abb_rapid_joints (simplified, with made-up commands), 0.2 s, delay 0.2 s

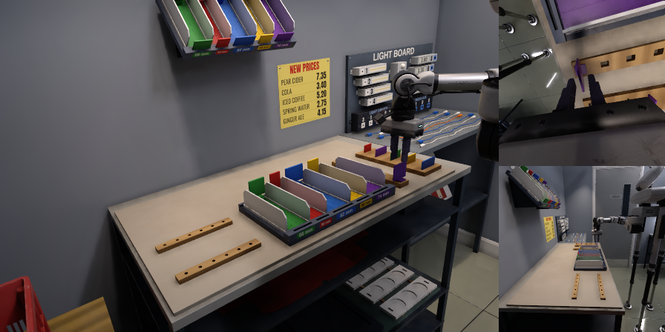R joints 89 97 -82 130 -80 91 -49, 573 -141 107, 0 1 -100, 100 1 0, 24. Torso joints 637. Base. Camera -8 740 484, 81 -47 -36, -53 -84 -9
MoveAbsJ [89.0,96.9,-82.2,130.2,-79.6,91.2,-48.8], v10, fine, tool0;
g_MoveTo 24.2;
Set_torso [636.7];
Set_base [0.0,0.0,0.0];

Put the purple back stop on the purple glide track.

MoveAbsJ [89.8,96.8,-82.3,130.4,-79.7,91.3,-49.4], v20, fine, tool0;
